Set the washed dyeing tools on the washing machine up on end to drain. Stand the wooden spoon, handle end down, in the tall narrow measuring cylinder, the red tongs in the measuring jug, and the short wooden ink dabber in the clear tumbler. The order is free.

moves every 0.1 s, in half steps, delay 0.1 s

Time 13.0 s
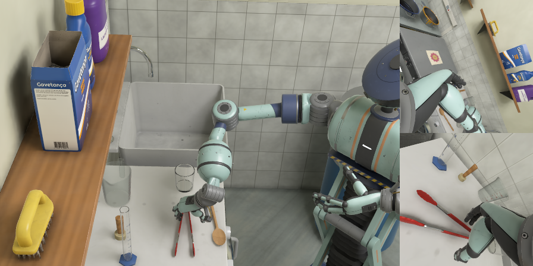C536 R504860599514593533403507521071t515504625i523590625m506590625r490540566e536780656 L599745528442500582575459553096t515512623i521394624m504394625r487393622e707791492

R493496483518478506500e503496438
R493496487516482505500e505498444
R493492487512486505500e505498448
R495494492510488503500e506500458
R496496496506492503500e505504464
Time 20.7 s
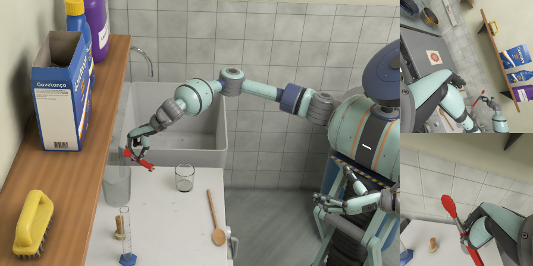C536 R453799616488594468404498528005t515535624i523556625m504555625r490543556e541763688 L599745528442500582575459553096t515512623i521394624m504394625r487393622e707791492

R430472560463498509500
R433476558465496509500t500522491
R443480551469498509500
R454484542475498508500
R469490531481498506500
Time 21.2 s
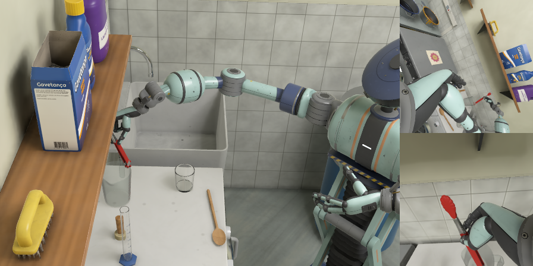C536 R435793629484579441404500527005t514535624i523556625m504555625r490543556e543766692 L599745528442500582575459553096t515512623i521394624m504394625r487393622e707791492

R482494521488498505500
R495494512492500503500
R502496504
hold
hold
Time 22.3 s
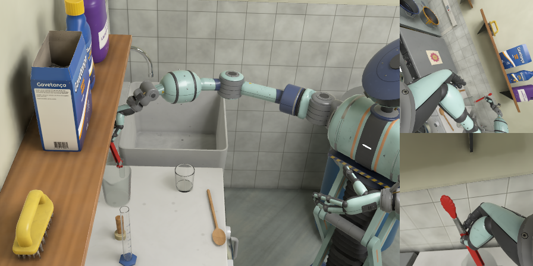C536 R429793630482575437403498525005t514535624i523556625m504555625r490543556e541767689 L599745528442500582575459553096t515512623i521394624m504394625r487393622e707791492

R501554488
R504564498
R506568505e489520465
R508568505500500502500
R508564503
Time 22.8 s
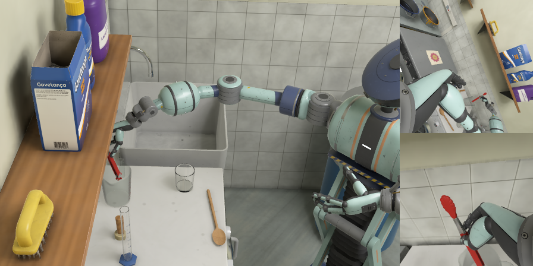C536 R428810628482578440403496524005t514535624i523556625m504555625r490543556e540770686 L599745528442500582575459553096t515512623i521394624m504394625r487393622e707791492

R508568501
R508568501
R508564503t500522491m501488493
R508542503
R510520501
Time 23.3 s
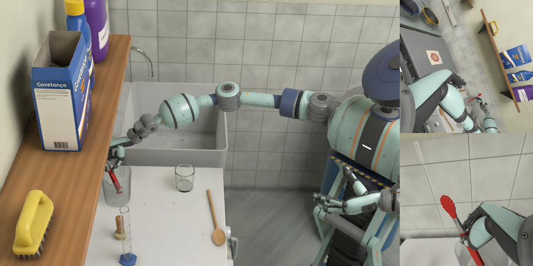C536 R428829628482578440403496524005t514535624i523556625m505555625r490543556e540778683 L599745528442500582575459553096t515512623i521394624m504394625r487393622e707791492

R510508503
R510502501
R508498501
hold
hold
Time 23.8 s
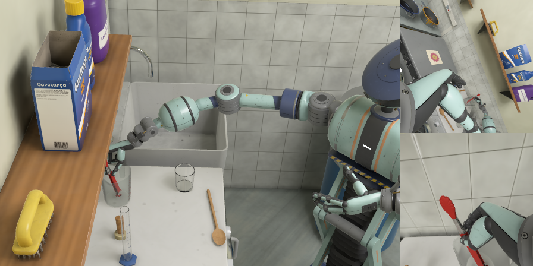C536 R428831628482578440403496524005t514535624i523556625m505555625r490543556e540779683 L599745528442500582575459553096t515512623i521394624m504394625r487393622e707791492

hold
Rt500516494i499492497m500490495
Rt500506498i500497499m500497498
Rt500499500i500501500m500501500
hold
Ri500501500
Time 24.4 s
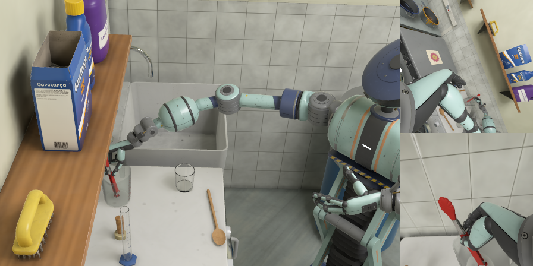C536 R428831628482578440403496524010t514532624i523557625m505557625r490543556e540779683 L599745528442500582575459553096t515512623i521394624m504394625r487393622e707791492

R510496501t500502499i500500499m500499499
Rt500501499i499502499m500501499
Rt501498499i500507500m500507499r500499503
Rt501495499i500511500m500511499r500498506
Rt502492499i500514499m501514498r500497507
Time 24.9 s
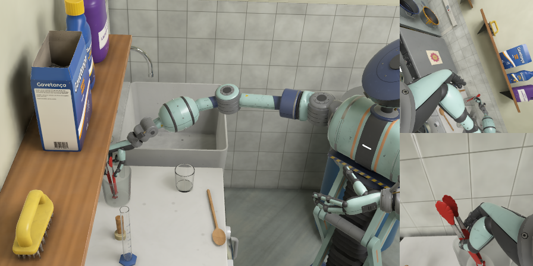C536 R428831628482578440403496524029t514523624i523567626m505567625r490542559e540779683 L599745528442500582575459553096t515512623i521394624m504394625r487393622e707791492

Rt502490499i500515498m501515498r500499505
Rt502488499i500515498m501515498r500500504
Rt502487499i500515498m501515498
Rt500489500i500510500m500509501r500500502
Rt499495501i500503502m500503502
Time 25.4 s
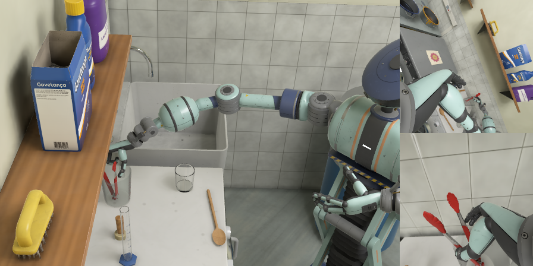C536 R429831628482578440403496524071t516505623i523591623m507590623r490541566e540779683 L599745528442500582575459553096t515512623i521394624m504394625r487393622e707791492

Rt499500501i501498502m500499502
Rm500498501
Rt500502500
Ri500499500
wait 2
R511478513t500503500i500497500m500498500
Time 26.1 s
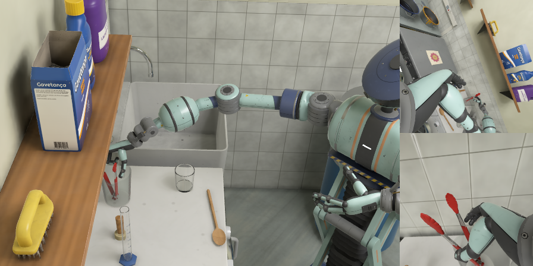C536 R429831628482578440403496524068t515505624i524589625m506589625r490540566e540779683 L599745528442500582575459553096t515512623i521394624m504394625r487393622e707791492

R516458527t500506500i500494500m500495500
R520432542t500509500i500491500m500492500
R526416548500502500500t500511500i500490500m500490500
R530404543500506498500t500510500i500495500m500489500
R534402529502508498500t500503500i500495500m500495500
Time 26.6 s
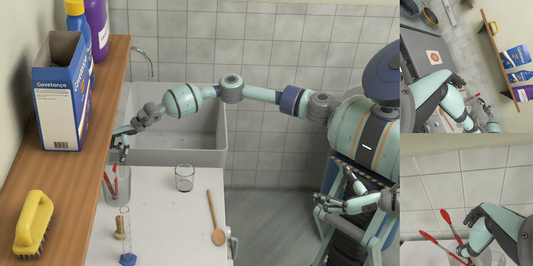C536 R432817637481578441403496526048t515516624i524578625m506579625r490540566e543774692 L599745528442500582575459553096t515512623i521394624m504394625r487393622e707791492

R537402513502510498500t500502500i500496500m500496500
R542402500502514496500t500501500i500498500
R547404488504516496500t501510499i499495500m500494499r500500498
R552412476505518494500t500501500i500499500m500499500r500499500
R556444453505518494500t500505500i500497500m500498500r500500499
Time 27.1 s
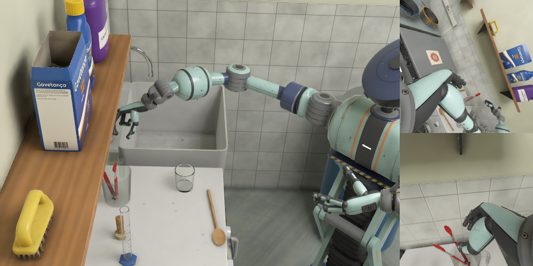C536 R443789638475581446408497539032t516524624i523572625m506571625r490540565e549767703 L599745528442500582575459553096t515512623i521394624m504394625r487393622e707791492

R558482429505516494500t499496500i500501500m500503500r500500501
R551520416504514496500t500497500m500502500e472488447
R542546415504510496500e467492439
R535558421504508496500
R531566422502508496500
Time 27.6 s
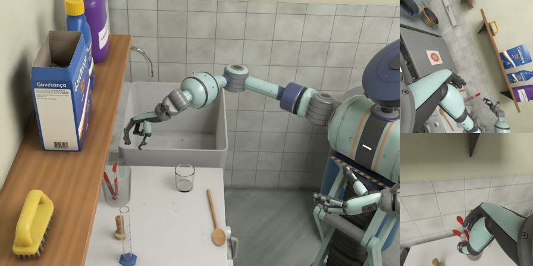C536 R454792619472583452413498549038t515520624i523573625m506573625r490540566e546765698 L599745528442499582575459553096t515512623i521394624m504394625r487393622e707791492

R522572428502510496500
R512576431504512496500
R495582439504516496500
R478584450504518496500
R463584467504520496500
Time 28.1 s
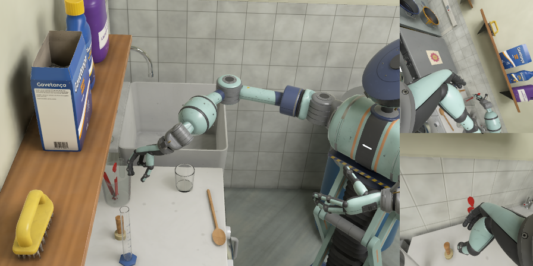C536 R456813601469586459419500559038t515520624i523573625m506573625r490540566e539768682 L599745528442500582575459553096t515512623i521394624m504394625r487393622e707791492

R454582480506520497500
R457582488504518496500
R469578489502514498500
R480566494502508500500
R490550497
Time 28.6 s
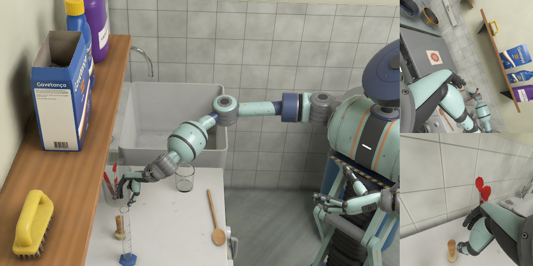C536 R445837595467588467429500571038t515520624i523573625m506573625r490540566e535778657 L599745528442500582575459553096t515512623i521394624m504394625r487393622e707791492

R496534500500502500500
R500522502
R504510500
hold
hold
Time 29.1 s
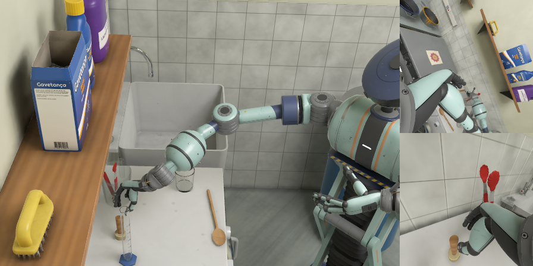C536 R443843594467588467430500571038t515520624i523573625m506573625r490540566e536781653 L599745528442500582575459553096t515512623i521394624m504394625r487393622e707791492

R506496505
R506496503
R503496492500498500500
R502500482
R500514480
R499526486
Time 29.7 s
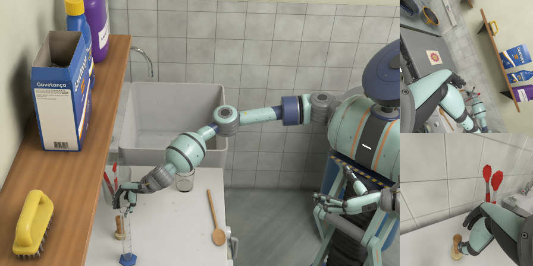C536 R442844591467588467429500571038t515520624i523573625m506573625r490540566e536782649 L599745528442500582575459553096t515512623i521394624m504394625r487393622e707791492

R501528492
R502524496
R506516501
R508508503
hold
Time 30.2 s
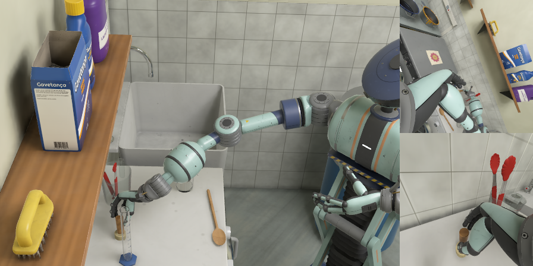C536 R441851589467588467429500571038t515520624i523573625m506573625r490540566e538786642 L599745528442500582575459553096t515512623i521394624m504394625r487393622e707791492

R512498505
hold
hold
Rt500501500i500499500m500499500
Rt500504500i500496500m500496500
hold
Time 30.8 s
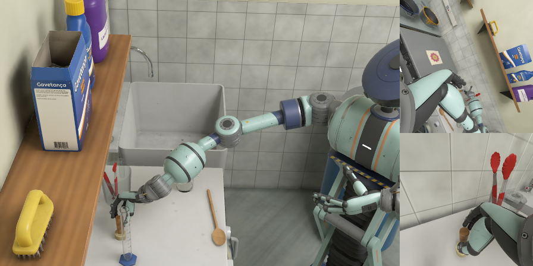C536 R441851589467588467429500571036t515521624i523572625m506572625r490540566e538786642 L599745528442500582575459553096t515512623i521394624m504394625r487393622e707791492

Rt500504500i500496500m500495500
Rt500503500i500496500m500495500
Rt500503500i500496500
Rt499503500i500496500m500495500
Rt499503500i500496500m500495500
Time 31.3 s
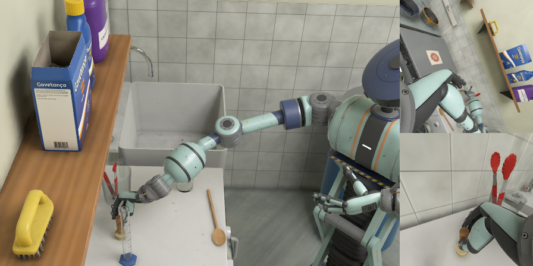C536 R441851589467588467429500571023t515527624i523565625m506565625r490540566e538786642 L599745528442500582575459553096t515512623i521394624m504394625r487393622e707791492

Rt500503500i500496500m500495500
Rt500503500i500496500m500495500
Rt500499500i500495500m500495500
Rt500502500i500499500m500499500
Rt501507499i500498499m500499499r500500499
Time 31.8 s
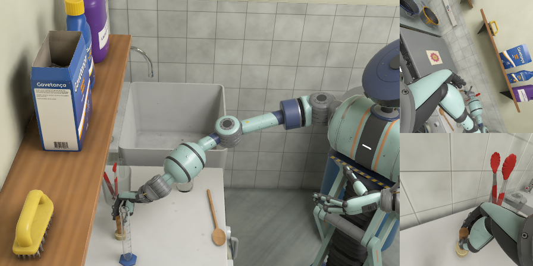C536 R441851589467588467429500571018t515526624i524561626m507559626r490540566e538786642 L599745528442500582575459553096t515512623i521394624m504394625r487393622e707791492

Rt501513497i499498499m500498498r500500497
Rt501512497i499496499m499496498
Rt501512497i499493498m499494498r500500497
Rr500500497
hold
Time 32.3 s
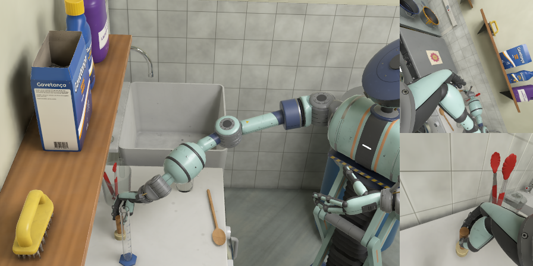C536 R441851589467588467429500571016t515530624i524561626m506560625r490540562e538786642 L599745528442500582575459553096t515512623i521394624m504394625r487393622e707791492

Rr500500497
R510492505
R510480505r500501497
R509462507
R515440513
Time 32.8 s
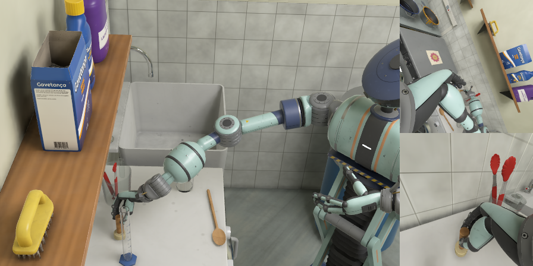C536 R441848589467588467429500571016t515530624i524561625m506559625r490541558e537784643 L599745528442500582575459553096t515512623i521394624m504394625r487393622e707791492

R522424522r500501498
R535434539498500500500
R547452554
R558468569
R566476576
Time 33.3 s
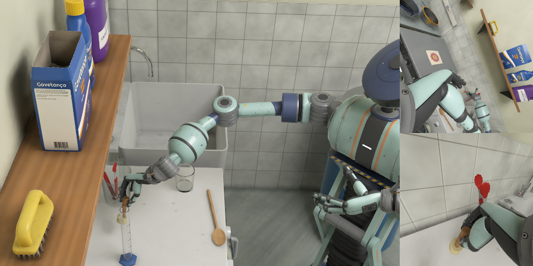C536 R450834599466588467429500571015t515530624i524561625m506559625r490542556e536776666 L599745528442500582575459553096t515512623i521394624m504394625r487393622e707791492

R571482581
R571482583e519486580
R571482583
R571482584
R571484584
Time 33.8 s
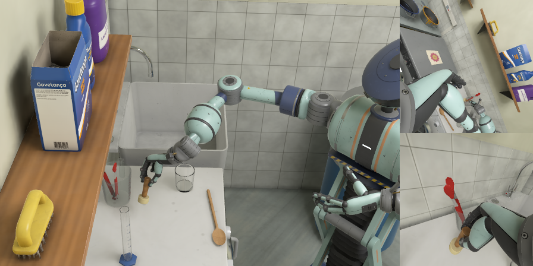C536 R468829621466588466429500571015t515530624i524561625m506559625r490542556e543772694 L599745528442499582575459552096t515512623i521394624m504394625r487393622e707791492

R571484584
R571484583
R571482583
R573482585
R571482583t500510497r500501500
